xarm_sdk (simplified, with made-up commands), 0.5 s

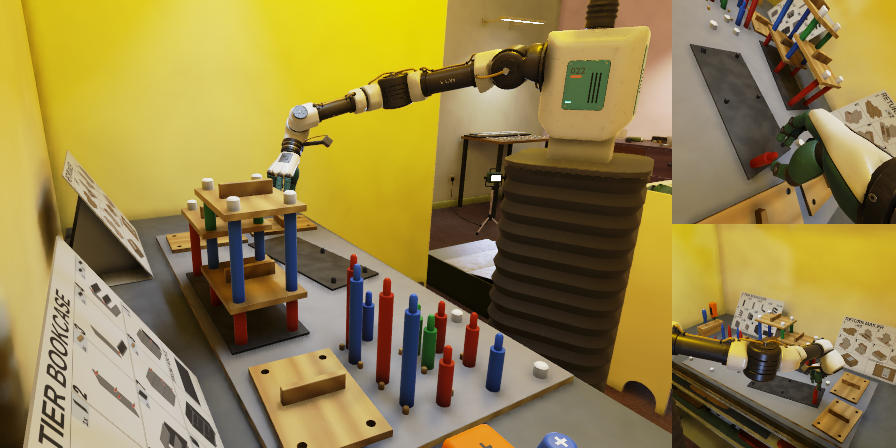R 328 -688 130, 5 -1 -100, 94 32 5, 31, tips 15 24 124, 24 70 125, 6 70 125, -10 41 61, -22 39 56. Base. Camera 1281 143 450, -79 -54 -30, -57 82 1
arm.set_servo_cartesian([328.0, -687.8, 130.4, 177.3, 1.6, 108.9])
arm.set_gripper_position(278)
arm.move_thumb(15.0, 23.6, 124.3)
arm.move_index(24.0, 69.8, 125.5)
arm.move_middle(6.0, 70.4, 125.4)
arm.move_ring(-9.9, 40.9, 60.8)
arm.move_little(-21.9, 39.0, 55.6)
base.move(0.0, 0.0, 0.0)

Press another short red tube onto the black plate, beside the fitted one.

arm.set_servo_cartesian([387.1, -611.8, 141.5, 177.9, -1.5, 115.4])
arm.set_gripper_position(275)
arm.move_thumb(15.6, 23.4, 124.3)
arm.move_index(24.0, 69.8, 125.4)
arm.move_middle(6.0, 69.3, 125.1)
arm.move_ring(-9.8, 40.9, 64.6)
arm.move_little(-21.3, 38.9, 58.9)
base.move(0.1, 0.0, 0.0)
